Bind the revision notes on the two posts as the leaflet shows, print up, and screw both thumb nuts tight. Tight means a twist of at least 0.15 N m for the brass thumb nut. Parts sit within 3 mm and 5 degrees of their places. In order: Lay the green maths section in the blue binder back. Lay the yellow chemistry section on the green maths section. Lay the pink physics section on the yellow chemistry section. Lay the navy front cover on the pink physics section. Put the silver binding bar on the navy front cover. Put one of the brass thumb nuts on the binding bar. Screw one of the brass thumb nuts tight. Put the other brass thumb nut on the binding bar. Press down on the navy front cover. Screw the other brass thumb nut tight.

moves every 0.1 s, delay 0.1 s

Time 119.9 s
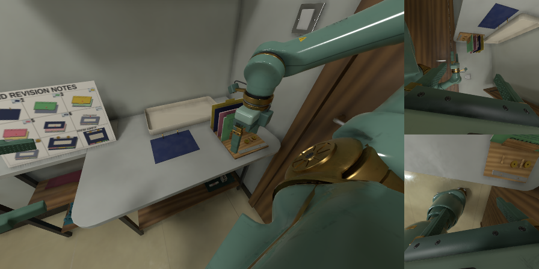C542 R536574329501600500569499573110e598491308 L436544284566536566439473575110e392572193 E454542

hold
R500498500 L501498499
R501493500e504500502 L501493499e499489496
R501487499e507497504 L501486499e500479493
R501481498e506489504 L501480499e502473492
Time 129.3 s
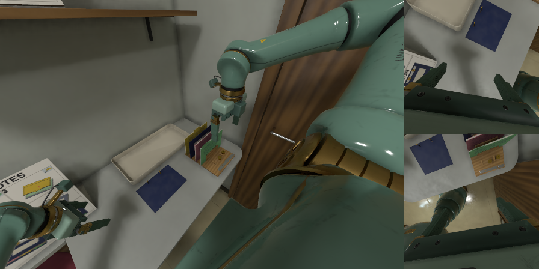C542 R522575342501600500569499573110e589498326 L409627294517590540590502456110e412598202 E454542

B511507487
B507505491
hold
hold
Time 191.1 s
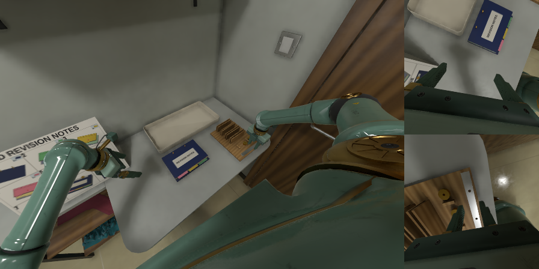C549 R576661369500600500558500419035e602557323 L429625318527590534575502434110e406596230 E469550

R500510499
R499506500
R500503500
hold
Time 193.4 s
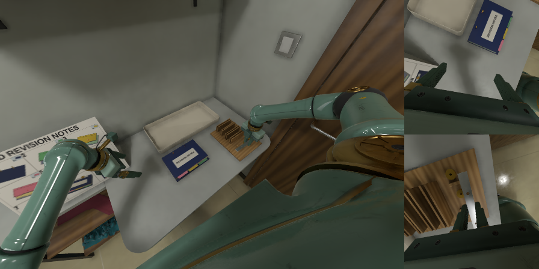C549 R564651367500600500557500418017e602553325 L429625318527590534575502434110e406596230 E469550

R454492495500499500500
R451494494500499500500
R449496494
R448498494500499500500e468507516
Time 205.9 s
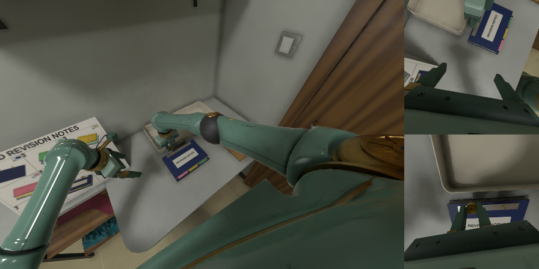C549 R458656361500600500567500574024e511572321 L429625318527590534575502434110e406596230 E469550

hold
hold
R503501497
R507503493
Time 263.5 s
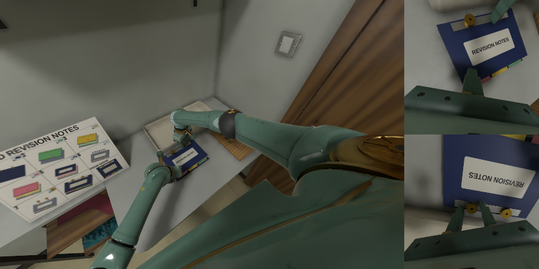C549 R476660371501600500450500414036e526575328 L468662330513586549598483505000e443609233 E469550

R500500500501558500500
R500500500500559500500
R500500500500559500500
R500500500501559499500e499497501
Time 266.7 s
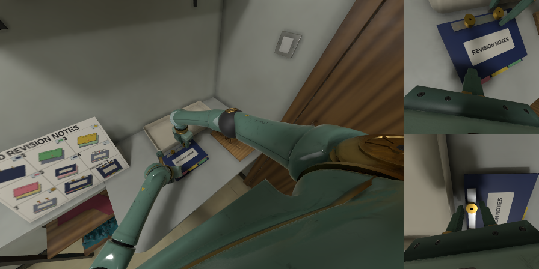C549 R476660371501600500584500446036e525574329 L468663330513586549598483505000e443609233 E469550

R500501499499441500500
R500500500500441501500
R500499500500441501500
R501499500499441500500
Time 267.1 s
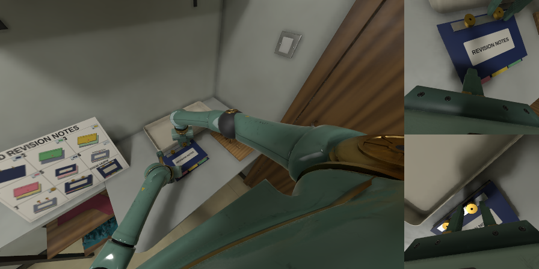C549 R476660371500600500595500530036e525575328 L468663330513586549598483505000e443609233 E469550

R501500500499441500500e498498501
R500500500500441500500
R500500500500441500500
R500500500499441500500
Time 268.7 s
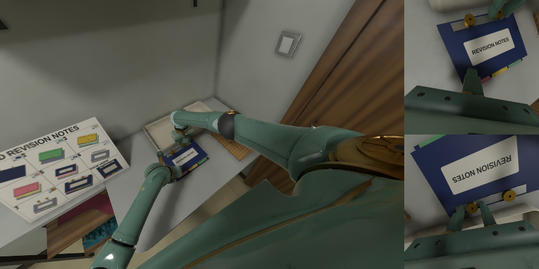C549 R476660371501600500421500438036e525575328 L468663330513586549598483505000e443609233 E469550

R501500500500465500500
R500499501500487500500
hold
hold
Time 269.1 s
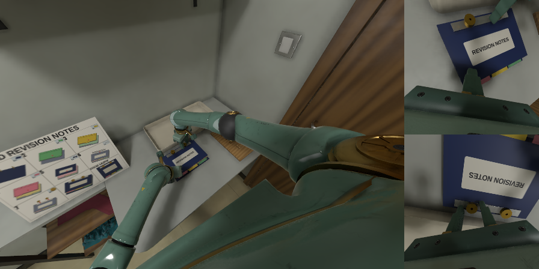C549 R476660371500600500454500411036e526576328 L468663330513586549598483505000e443609233 E469550

R500500500500525500464e500497502
R500500500500549500500
R500500500500559500500
R500500500500559499500
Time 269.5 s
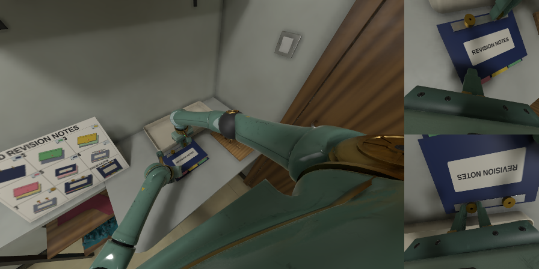C549 R476660371500600500419500441023e526575328 L468662330513586549598483505000e443609233 E469550

R500500500500559499500
R500500500501559499500
R500500500501559499500e501497502
R500500500501559499500
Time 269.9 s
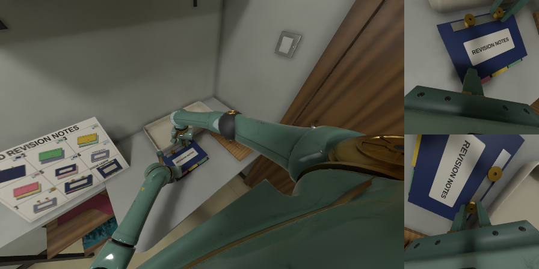C549 R476660371500600500403500524023e525576328 L468662330513586549598483505000e443609233 E469550

R500500500500560499500
R500500500500560500500
R500499500500559500500
R500499500500559499500
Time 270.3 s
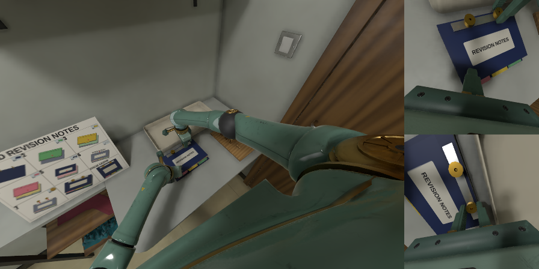C549 R476660371500600500457500590023e526575328 L468662330513586549598483505000e443609233 E469550

R500499500501559499500e499497501
R500499500501559500500
R500499500501559500500
R500499500500560500500
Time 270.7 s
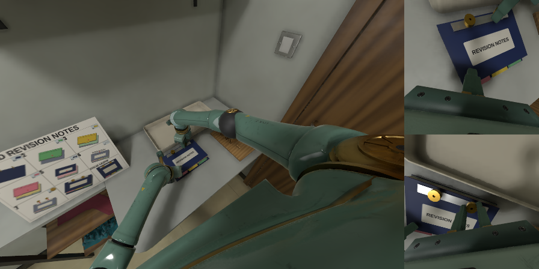C549 R476660371500600500541500591023e526575329 L468662330513586549598483505000e443609233 E469550

R500499501500560500500
R500499501500559500500
R500499501500559499500e499495500
R500499501501559499500
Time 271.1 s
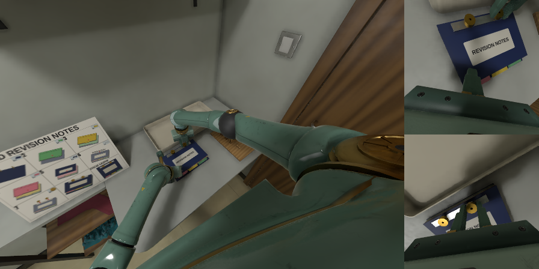C549 R476660371500600500596500527023e526575328 L468662330513586549598483505000e443609233 E469550

R500499501501559499500
R500499501501560500500
R500499501501560500500
R500499501501559500500
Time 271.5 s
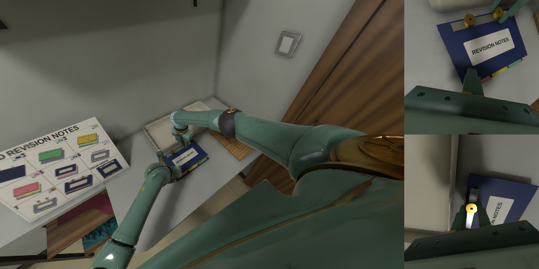C549 R476660371500600500582500443023e525574329 L468662330513586549598483505000e443609233 E469550

R500499501501559499500e499497501
R500499501500555499500
R500499501500535500500
R500499501501509500513
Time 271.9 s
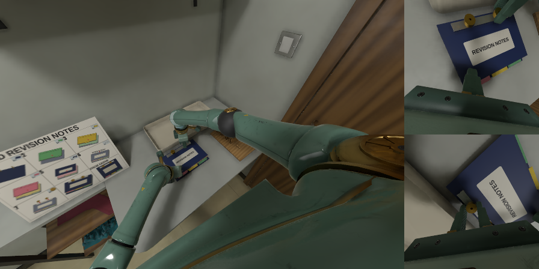C549 R476660371501600499515499401023e525574329 L468662330513586549598483505000e443609233 E469550

R500499500500478500500
R500499500500454500500
R500500499500443501500
R501501500499441501500
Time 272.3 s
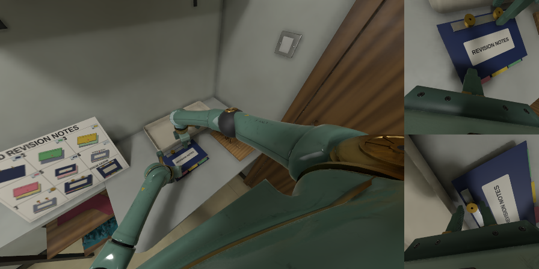C549 R476660371500600500552500415036e525574329 L468662330513586549598483505000e443609233 E469550

R500500500499440500500e497498499
R499500499500440500500
R500499500500441500500
R501501500499441500500
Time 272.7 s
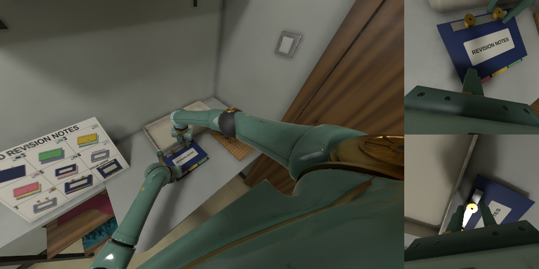C549 R476660371500600500599500486036e526574329 L469662330513586549598483505000e443609233 E469550

R500500500499441500500
R500500499500441500500
R500499500500441501500
R501500500499441500500e500498501
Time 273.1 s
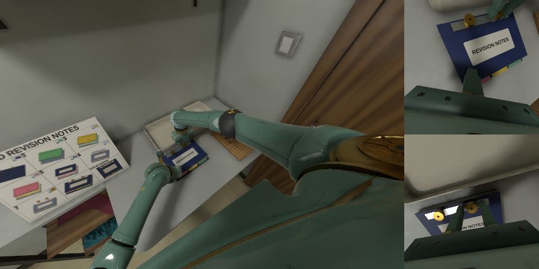C549 R476660371500600500574500567036e526575328 L468662330513586549598483505000e443609233 E469550

R500500500499441500500
R499499500500441500500
R500500500500441501500
R500500500500441501500
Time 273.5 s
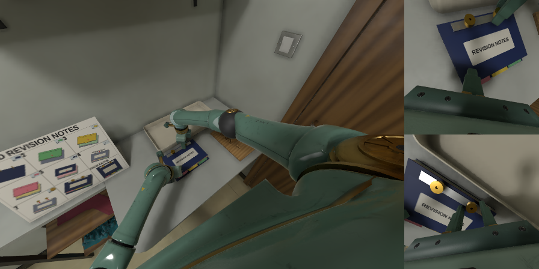C549 R476660371501600500496500600036e526575329 L469662330513586549598483505000e443609233 E469550

R500500500500441500500
R500500500500440500500
R500500500499440500500e498497499
R500500500499441500500
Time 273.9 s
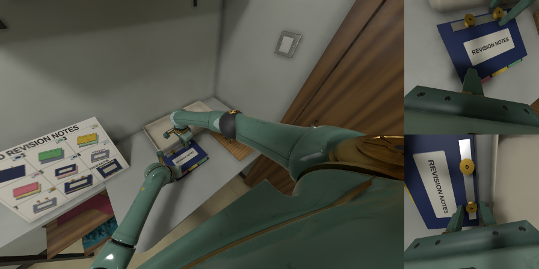C549 R476660371500600500421500561036e526575328 L468662330513586549598483505000e443609233 E469550

R500499500500441501500
R500500500500441501500
R500500500500441500500
R500500500500441500500
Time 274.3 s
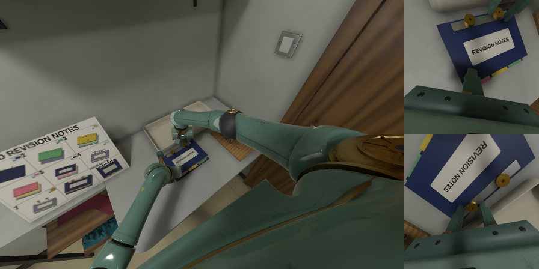C549 R476660371500600500402500478036e526575328 L468662330513586549598483505000e443609233 E469550

R500500500499441500500
R500500500499445501500
R500500500500465501500e501498501
R500500500500487500500
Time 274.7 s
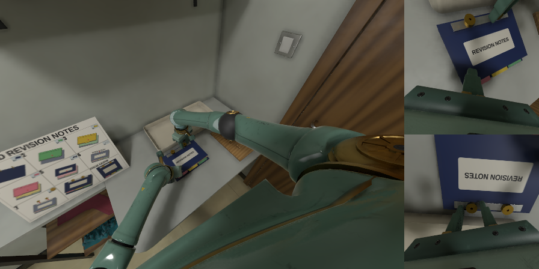C549 R476660371500600500449500414036e526576328 L468662330513586549598483505000e443609233 E469550

hold
hold
R500499500500525500463
R500499500501549500500
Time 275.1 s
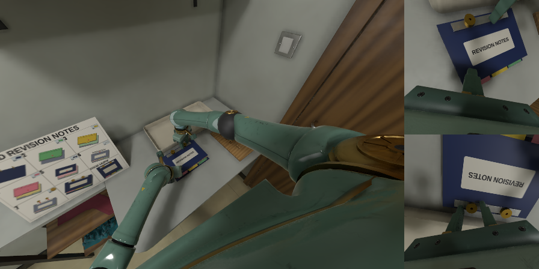C549 R476660371501600500450500414036e525575328 L468663330513586549598483505000e443609233 E469550

R500500500501558500500
R500500500500559500500
R500500500500560499500e499497501
R500500500500560499500
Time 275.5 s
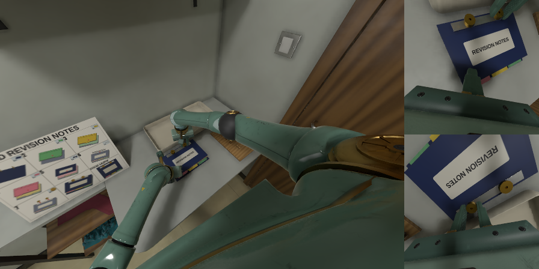C549 R476660371500600500402500481024e526576328 L468663330513586549598483505000e443609233 E469550

R500500500501559499500
R500500500501559499500
R500500500500559500500
R500500500500560500500
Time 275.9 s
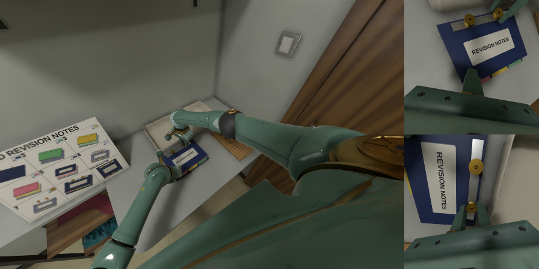C549 R476660371500600500423500563024e526575328 L468662330513586549598483505000e443609233 E469550

R500500500500560499500e499496500
R500500500500559499500
R500500500500559500500
R500499500501559500500
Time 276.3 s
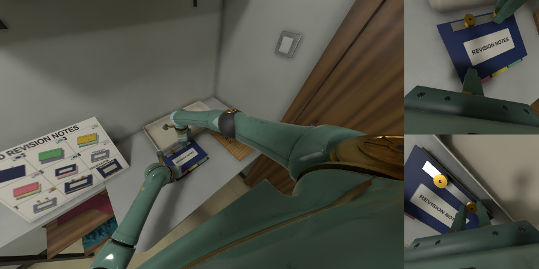C549 R476660371500600500499500600024e525574329 L468662330513586549598483505000e443609233 E469550

R500499500501560499500
R500499500500560499500
R500499500500559500500
R500499500501559500500e500497502
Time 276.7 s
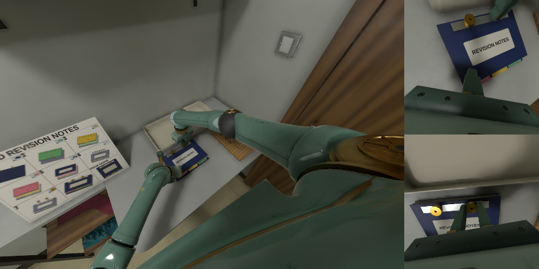C549 R476660371501600500577500564024e525575328 L469662330513586549598483505000e443609233 E469550

R500499500501559500500
R500499500500559500500
R500499500500560500500
R500499501500560499500
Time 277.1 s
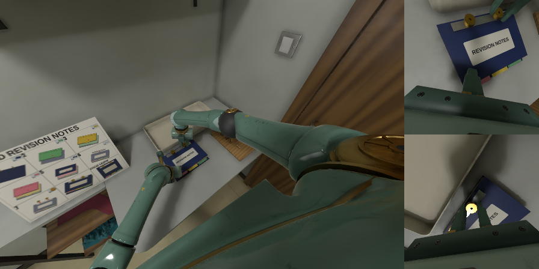C549 R476660371500600500598500482024e526574329 L468662330513586549598483505000e443609233 E469550

R500499501501559499500
R500499501501559499500e501497502
R500499500501559500500
R500499500501556500500
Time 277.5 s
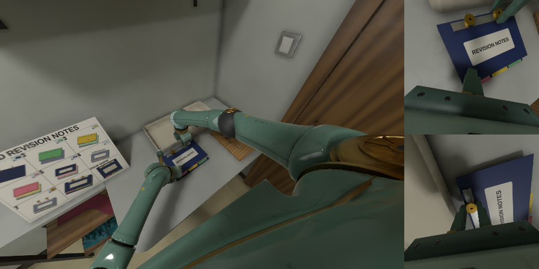C549 R476660371501600500549499413024e525574329 L468662330513586549598483505000e443609233 E469550

R500499500500535500500
R500499500500509500512
R500499500500478500500
R500500500500454500500
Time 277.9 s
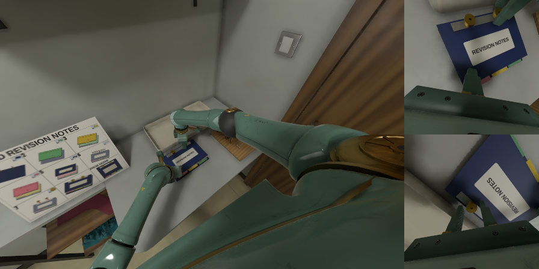C549 R476660371500600500515500401036e526574329 L468662330513586549598483505000e443609233 E469550

R500501500500443500500
R500500500499441500500e499497499
R501500500499440500500
R500499500500440501500
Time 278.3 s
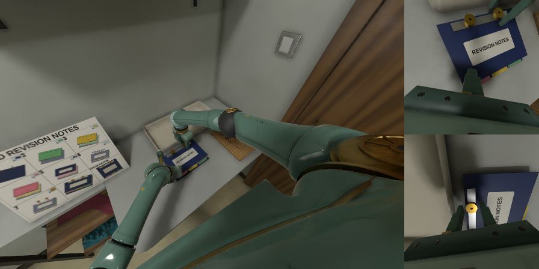C549 R476660371501600500583499444036e525574329 L468662330513586549598483505000e443609233 E469550

R500500499499441501500
R500500500500441500500
R500500500500441500500
R501500500500441500500
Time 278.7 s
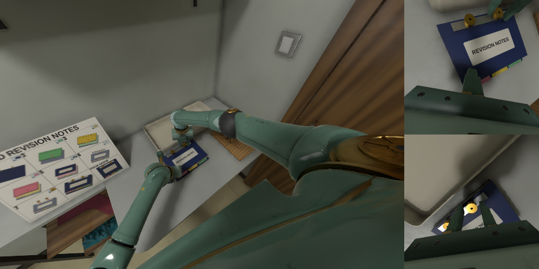C549 R476660371500600500596500529036e526575329 L468662330513586549598483505000e443609233 E469550

R500500500499441500500
R500500500499441500500e497497500
R499499500500441500500
R500499501500441500500
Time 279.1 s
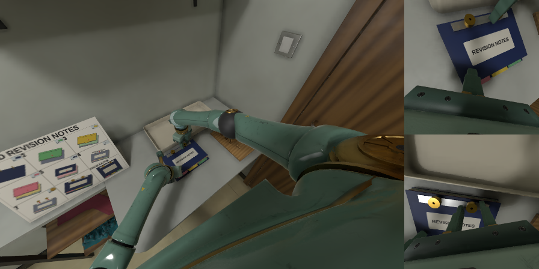C549 R476660371500600500540500592036e525575328 L469662330513586549598483505000e443609233 E469550

R501500500499441500500
R500500500499441501500
R500500500500441501500
R500500500500440501500
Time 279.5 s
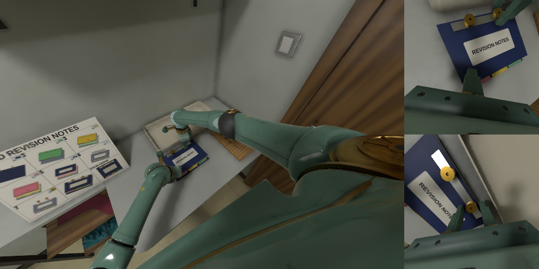C549 R476660371500600499455501589036e525575328 L468662330513586549598483505000e443609233 E469550

R500500500500440500500
R500500500500441500500e499498501
R500500500500441500500
R500500500500441501500
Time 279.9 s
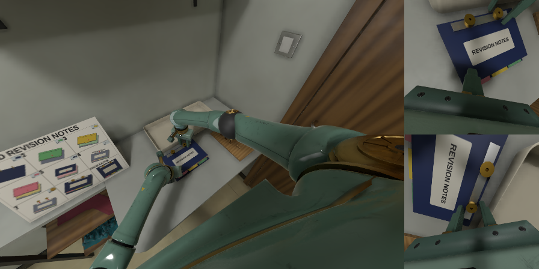C549 R476660371501600500403501522036e525575328 L468662330513586549598483505000e443609233 E469550

R500500499499441501500
R500500500499441500500
R500500500500441500500
R500500500500445501500
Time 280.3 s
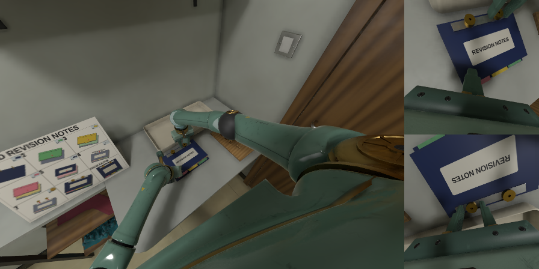C549 R476660371501600500420500440036e525575328 L468662330513586549598483505000e443609233 E469550

R500500500500465501500
R500499500500487500500
R500499500
hold
